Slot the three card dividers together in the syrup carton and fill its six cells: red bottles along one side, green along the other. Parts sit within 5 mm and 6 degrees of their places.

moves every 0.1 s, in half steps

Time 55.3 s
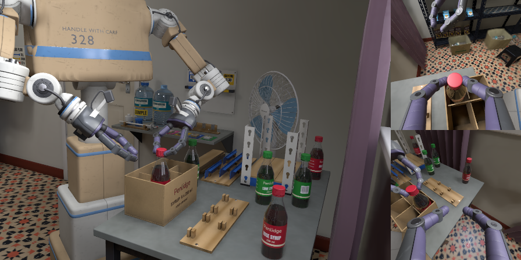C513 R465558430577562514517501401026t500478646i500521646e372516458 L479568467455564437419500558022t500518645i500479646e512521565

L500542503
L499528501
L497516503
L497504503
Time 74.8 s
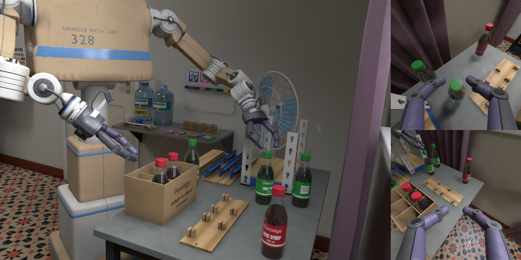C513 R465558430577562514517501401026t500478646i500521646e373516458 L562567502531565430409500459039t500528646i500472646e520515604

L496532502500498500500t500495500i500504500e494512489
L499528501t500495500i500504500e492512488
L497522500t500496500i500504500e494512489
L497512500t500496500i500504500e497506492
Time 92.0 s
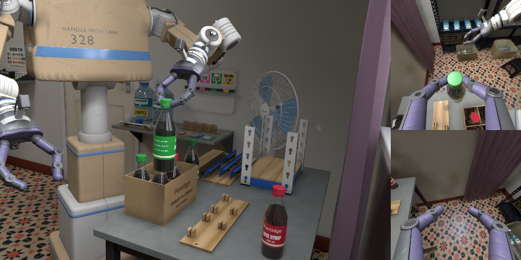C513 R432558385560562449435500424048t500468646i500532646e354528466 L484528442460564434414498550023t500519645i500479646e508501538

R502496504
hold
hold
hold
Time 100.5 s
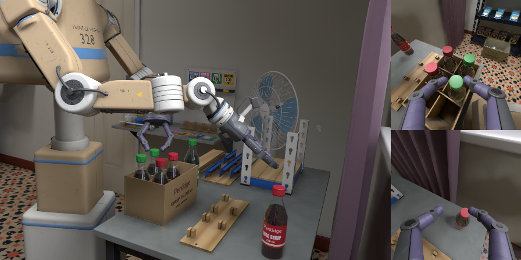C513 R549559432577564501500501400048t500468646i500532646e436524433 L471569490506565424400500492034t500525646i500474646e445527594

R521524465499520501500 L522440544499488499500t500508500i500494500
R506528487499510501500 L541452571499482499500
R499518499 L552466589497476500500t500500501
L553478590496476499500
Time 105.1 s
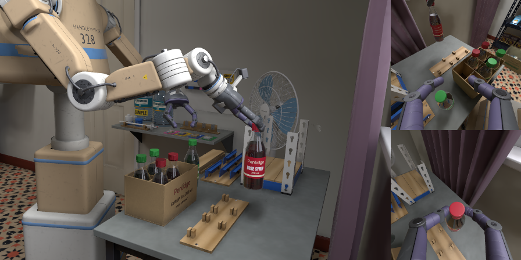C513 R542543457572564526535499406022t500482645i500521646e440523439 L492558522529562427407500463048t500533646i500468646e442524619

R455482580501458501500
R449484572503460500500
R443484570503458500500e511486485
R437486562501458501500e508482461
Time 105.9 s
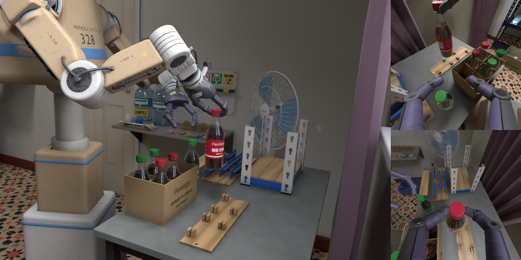C513 R514539485544564563583498444022t500482645i500521646e440518428 L492558522529562427407500463048t500533646i500468646e442524619

R412496542503460503500e493480456
R417496539503462503500e497482468
R425496535501464501500e500480473
R441496527501470501500e503480476
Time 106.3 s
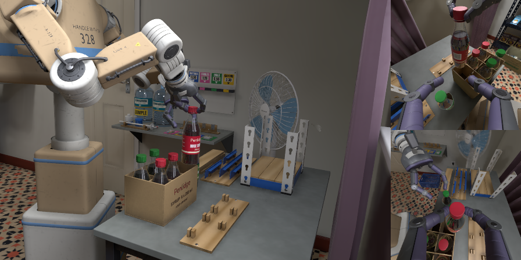C513 R497540493526565572594499467022t500482645i500521646e438515420 L492558522529562427407500463048t500533646i500468646e442524619

R459496519501480501500e505482483
R478496513e505488491
R493494505501496501500
hold
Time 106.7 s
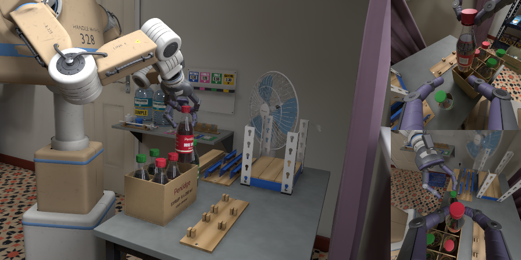C513 R494540495520564574596500473022t500482645i500521646e438513417 L492558522529562427407500463048t500533646i500468646e442524619

hold
R496496502
hold
R497496500
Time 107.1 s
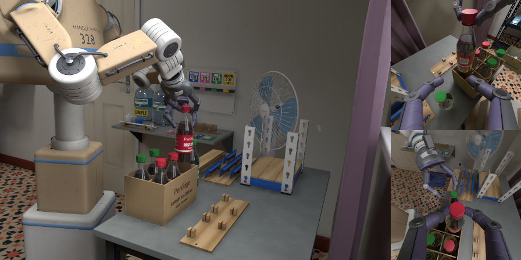C513 R493540495520564574596500474022t500482645i500521646e438513417 L492558522529562427407500463048t500533646i500468646e442524619

hold
R497498500
R496506502
R495516503e496502496
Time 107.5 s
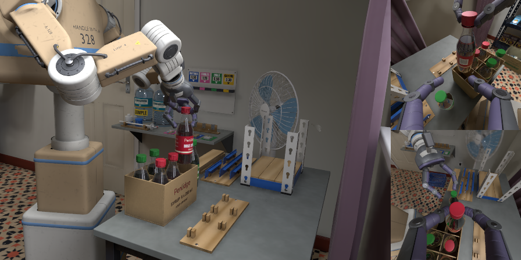C513 R493540495520564574596500474022t500482645i500521646e438513417 L492558522529562427407500463048t500533646i500468646e442524619

R495518503e494500492
R497516500e495498493
R497518500e494500495
R497518500e496500496
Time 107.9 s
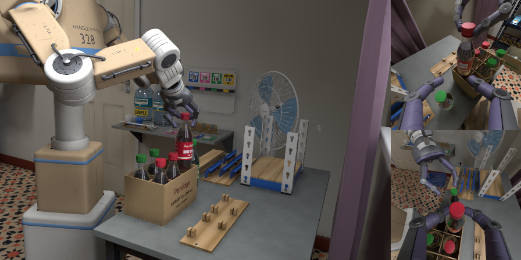C513 R493546495520564574596500474022t500482645i500521646e436514416 L492558522529562427407500463048t500533646i500468646e442524619

R497520500e497500495
R497524500e496500496
R497532500e492508500
R497540500e490514505
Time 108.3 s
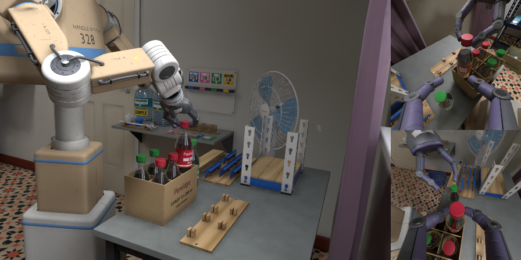C513 R493553495520564574596500474022t500482645i500521646e434514415 L492558522529562427407500463048t500533646i500468646e442524619

R497548500e489516509
R497550500e488520516
R496554502
R496554502
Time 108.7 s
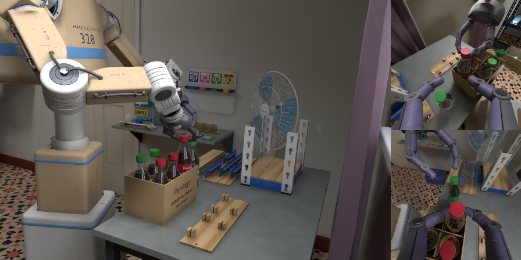C513 R493565495520564574597500474022t500482645i500521646e432519418 L492558522529562427407500463048t500533646i500468646e442524619

R497550500
R497540500
R499526501
R497516500
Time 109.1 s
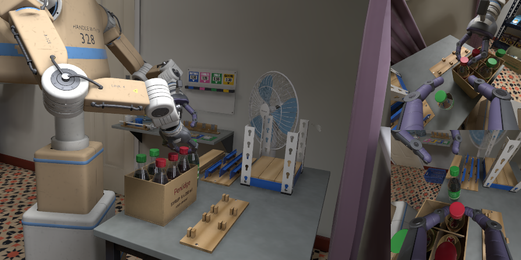C513 R493574495520564574596500474022t500482645i500521646e431521420 L492558522529562427407500463048t500533646i500468646e442524619

R497504500
hold
hold
R497498500t500515494i500476491 L511496512500498500500
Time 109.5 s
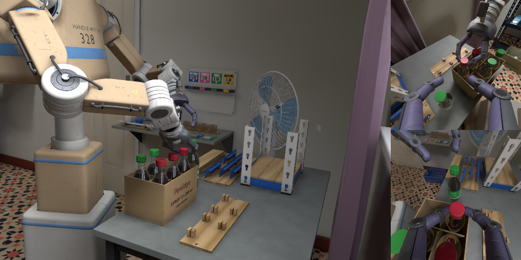C513 R493574495520564574596500474022t500482645i500521646e430521420 L492558522529562427407500463048t500533646i500468646e442524619

R497496500t500505499i500492498 L524498524501496501500
R497488500t500499500i500501500 L533510535504494501500
R499476499t500497500i500503500 L535520539504494501500
R495456490501494499500t500496500i500505500 L524526527
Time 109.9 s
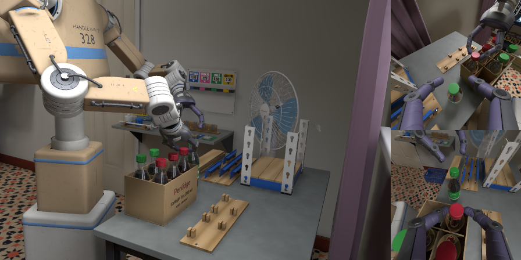C513 R493571495520564574597500474028t500479646i500524646e430521420 L499561529531564430409500459048t500533646i500468646e443522621

R490442475503488500500t500487500i500511500 L508526512500498500500
R486440455503480500500i500508500 L500516503
R484450443504474501500t500493500e530442463
R486460450504476501500i500501500e531440466
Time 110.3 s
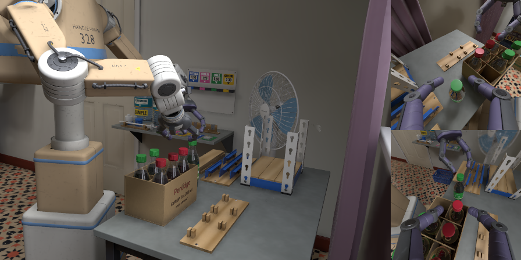C513 R490560485509562578599500489048t500467646i500532646e434513413 L500564530532564430409500459048t500533646i500468646e442523621

R491470462503482500500e523452477 L497498500
R493484483e515476492
hold
hold
hold
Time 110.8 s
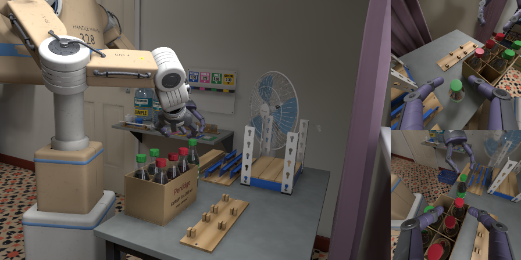C513 R490557482504562579600500494048t500467646i500532646e436507409 L500564530532564430409500458048t500533646i500468646e441523621

hold
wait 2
R497500503
hold
hold
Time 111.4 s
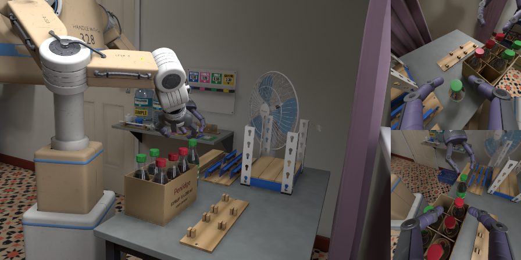C513 R490558482504562579600500494048t500467646i500532646e436507410 L500564530532564430409500458048t500533646i500468646e441523621

hold
L497510500t500495500i500504501
L497524500501500499500
L499532501t500495500i500504500
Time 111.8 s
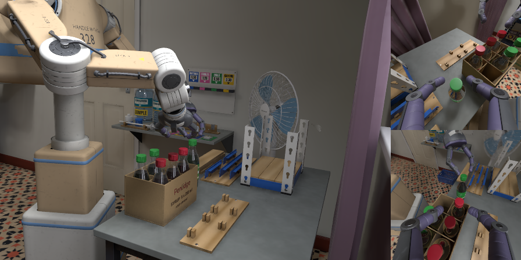C513 R490558482504562579600500494048t500467646i500532646e436507410 L500568530532564430409500459040t500528646i500471647e441524620

L499534501t500494500i500505500
L497532503t500494500i500506500
L497524503t500494500
L497512500t500494500i500505500
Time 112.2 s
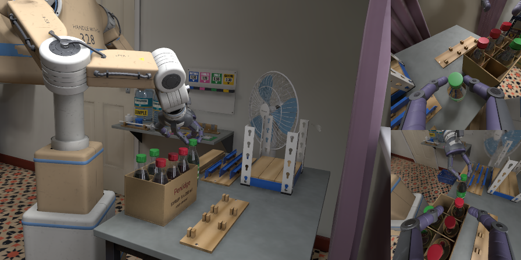C513 R490558482504562579600500494048t500467646i500532646e436507410 L500575530532564430409500459028t500521646i500477647e439526619

Lt500499500i500506500
Lt500498499i500502499
Lt500490496i500513495
Lt500481492i500523490
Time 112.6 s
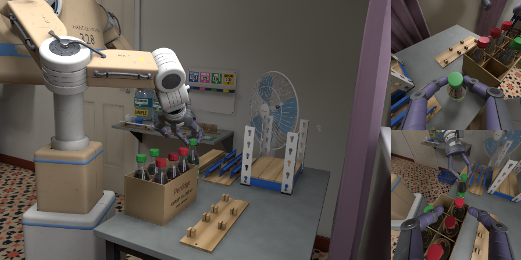C513 R490558482504562579600500494048t500467646i500532646e436507410 L500575530532564430409500458025t500521646i500479646e439526619

Lt500477490i500531486
R497496497 L499494501i500530486
R495496482 L499478501t500479491
R495496463e499482483 L499458501
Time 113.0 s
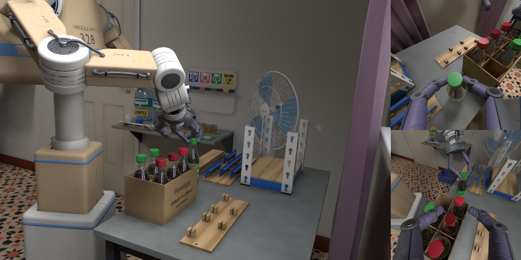C513 R490558480504562579600500494048t500467646i500532646e435507409 L500574530532565431409500459023t500519645i500479646e439526619

R493496442500498500500e499468475 L497436500
R493494430e499466475 L497420500
R494494438501500501500e500472482 L497402500
R495496458e504476487 L496392496500502500500
